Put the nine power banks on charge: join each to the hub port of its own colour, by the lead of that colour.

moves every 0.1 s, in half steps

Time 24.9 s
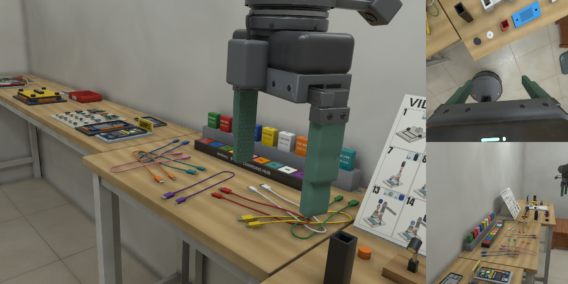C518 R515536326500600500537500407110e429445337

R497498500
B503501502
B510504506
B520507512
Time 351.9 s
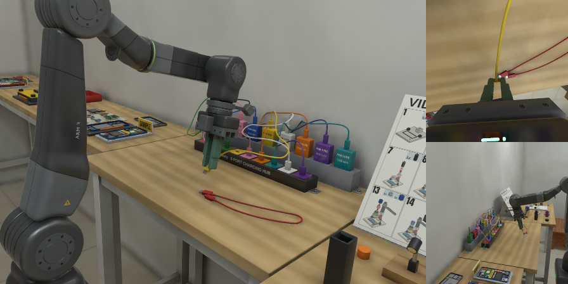C518 R503584463490598483559493420015e439497422

R532484569529494453500
R534484576532492453500
R534484582535492456500
R536484589536492457500
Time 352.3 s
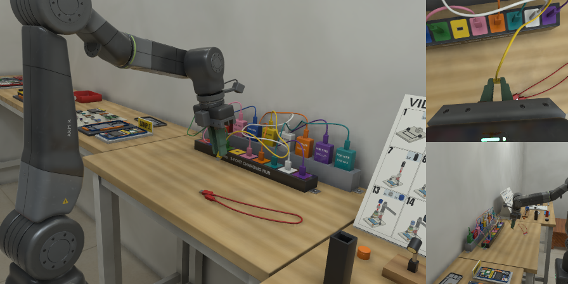C518 R510580480523597507561491421015e432495417

R537486593539492460500
R539488600540490461500
R541492601541488464500
R536500594537488471500
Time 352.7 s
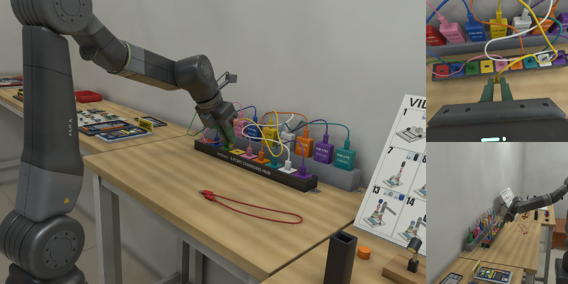C518 R518578501546581535565496424015e432495419

R530506581530490481500
R524516557517494491500
R519520533
R509516514
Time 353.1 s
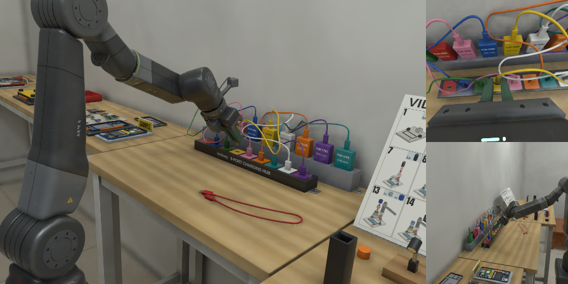C518 R523581512549574545567500426015e436497426

R503510503
R500506497
R500504497
R499502499
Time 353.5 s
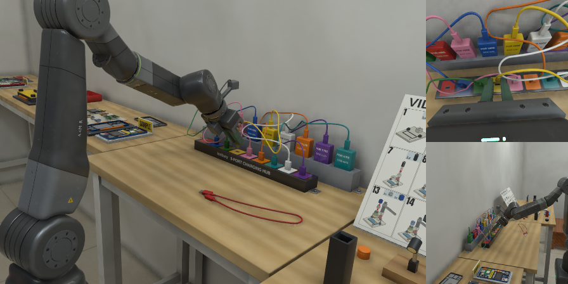C518 R523583512550574545567500426015e437497427

hold
hold
hold
R499506499
R499514499
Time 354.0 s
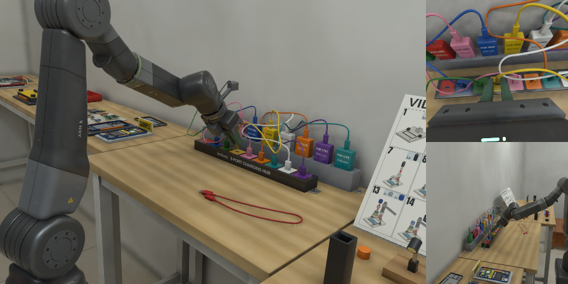C518 R523584512549574545567500426015e437497427

R500514500
R501510499
R500510497
R499510499
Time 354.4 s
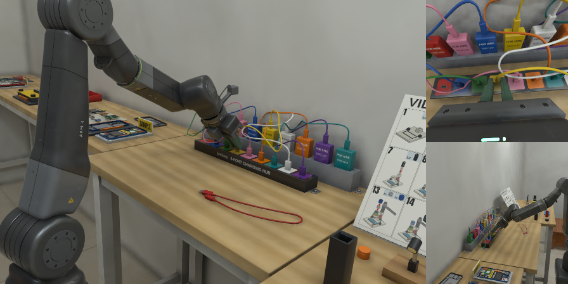C518 R523586512550574545567500426015e438498429

R500512500
R500514500
R500516500
R500518500
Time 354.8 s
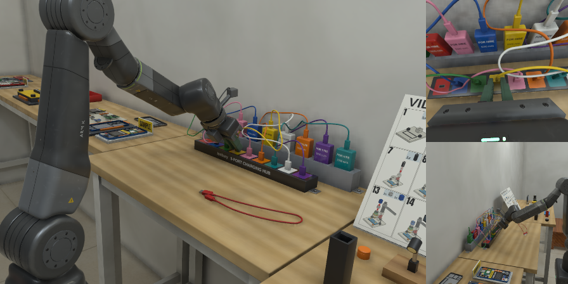C518 R523588512550574545567500426015e439498429

R500520500
R500522500
R500526500
R500528500
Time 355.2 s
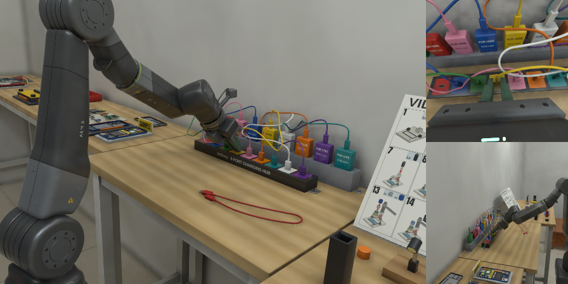C518 R523588512551573546568500426015e439498430

hold
R500526500
R500516500
R500504500
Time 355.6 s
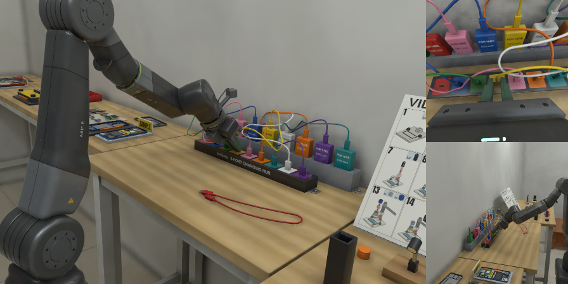C518 R523588512550573546567500426015e439498429

R500502500
hold
hold
R500502500500500500512
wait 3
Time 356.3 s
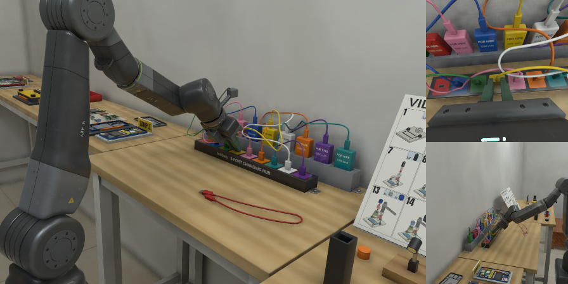C518 R523588512550574545567500426015e439498429

hold
hold
hold
hold
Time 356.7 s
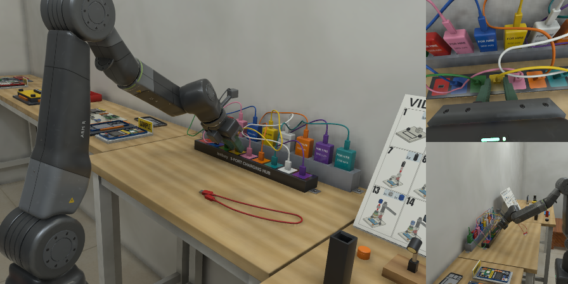C518 R523588512550574545567500426027e439498430

R496494496
R491488492
R484476485
R476464479
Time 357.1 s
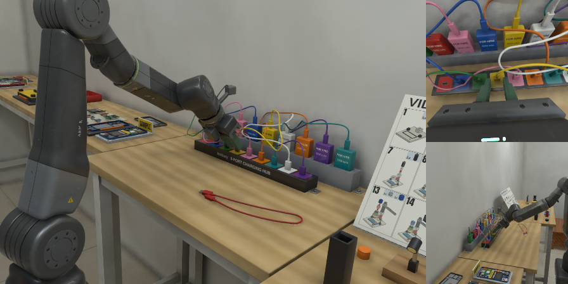C518 R521585510550574545567500426027e437497427

R469452469
R464446465
R467450456502506504500
R473462443504516514500
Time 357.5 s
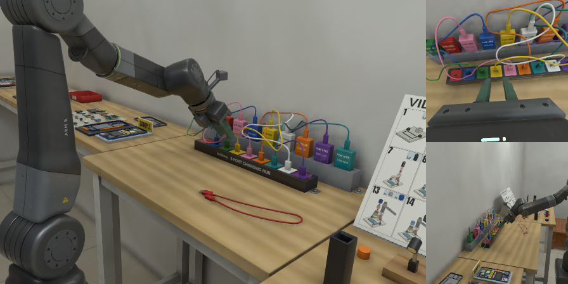C518 R514575502549575544565502424027e429495415

R484478431504526525500
R492494425505534534500
R496504427503540538500
R498508428502540542500
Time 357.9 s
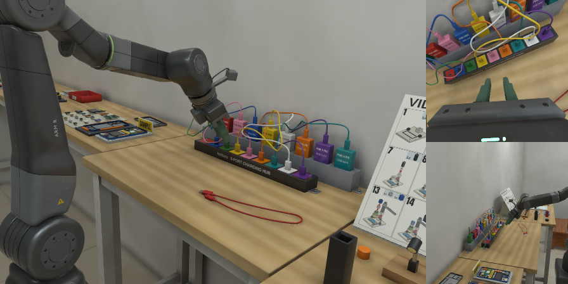C518 R512573486539585535540518410027e424494407

R499510429502540542500
R499512432502540542500
R499512435501538544500
R499514435501538544500
